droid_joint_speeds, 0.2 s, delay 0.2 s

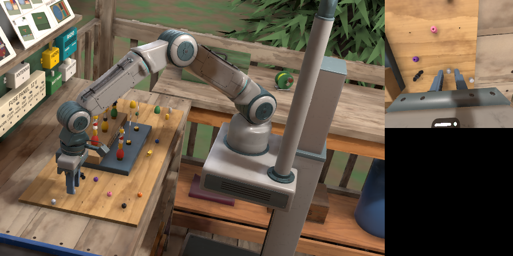R joints -39 52 15 72 -13 58 49, 492 464 38, -1 0 -100, -9 100 0, 27. Torso joints 518. Base. Camera 0 1448 865, 16 -86 -48, -96 -25 14

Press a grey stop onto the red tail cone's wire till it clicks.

[0.00, 0.03, 0.00, -0.03, 0.00, -0.01, -0.01, 0.76, 0.000, 0.000, 0.000, 0.00]
